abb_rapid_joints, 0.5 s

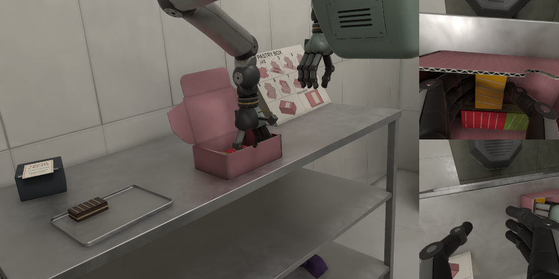R joints 108 65 -113 127 -71 7 63, 416 -266 997, 1 18 -98, 4 98 18, 53, tips 0 -36 145, 23 35 147, 0 35 146, -23 34 147. L joints 87 1 -120 84 -60 0 85, 476 -25 822, 0 1 -100, 0 100 1, 51, tips 0 35 145, 23 -33 146, 0 -34 147, -23 -34 146. Torso joints 793. Base. Camera -317 743 1214, 76 -59 -29, -63 -77 -10
T_ROB_R: MoveAbsJ [108.1,65.4,-112.6,127.3,-71.5,6.5,63.4], vmax, fine, tool0;
T_ROB_R: g_MoveTo 53.2;
T_ROB_R: Set_thumb [0.0,-36.3,144.5];
T_ROB_R: Set_index [23.0,34.8,146.7];
T_ROB_R: Set_middle [0.0,34.6,146.3];
T_ROB_R: Set_ring [-23.0,34.3,146.8];
T_ROB_L: MoveAbsJ [87.5,0.6,-120.3,84.2,-59.8,0.2,84.6], vmax, fine, tool0;
T_ROB_L: g_MoveTo 51.4;
T_ROB_L: Set_thumb [0.0,35.2,145.0];
T_ROB_L: Set_index [23.0,-33.5,146.4];
T_ROB_L: Set_middle [0.0,-33.8,146.9];
T_ROB_L: Set_ring [-23.0,-33.9,146.4];
Set_torso [792.9];
Set_base [0.0,0.0,0.0];

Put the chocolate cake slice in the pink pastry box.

T_ROB_R: MoveAbsJ [108.3,65.4,-112.5,127.4,-71.6,6.7,63.5], vmax, fine, tool0;
T_ROB_R: g_MoveTo 53.8;
T_ROB_R: Set_thumb [0.0,-36.7,144.6];
T_ROB_R: Set_index [23.0,35.4,146.7];
T_ROB_R: Set_middle [0.0,34.9,146.3];
T_ROB_R: Set_ring [-23.0,34.7,146.8];
T_ROB_L: MoveAbsJ [95.9,4.2,-115.5,92.8,-64.9,4.5,87.5], vmax, fine, tool0;
T_ROB_L: g_MoveTo 58.9;
T_ROB_L: Set_thumb [0.0,40.6,145.0];
T_ROB_L: Set_index [23.0,-38.9,146.4];
T_ROB_L: Set_middle [0.0,-39.2,146.8];
T_ROB_L: Set_ring [-23.0,-39.3,146.4];
Set_torso [791.6];
Set_base [0.1,0.1,0.0];
